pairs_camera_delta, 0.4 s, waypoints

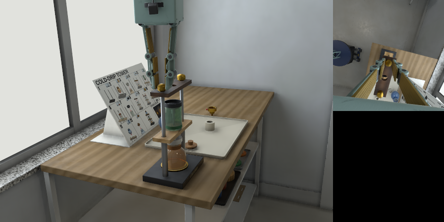R -14 -89 972, 3 95 30, -95 -7 31, 27. Camera 546, -3 -95 -31

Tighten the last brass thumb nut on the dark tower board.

position x=-1 y=+0 z=+0 rotation rx=+1.3 ry=+36.9 rz=+11.9 grip=-27
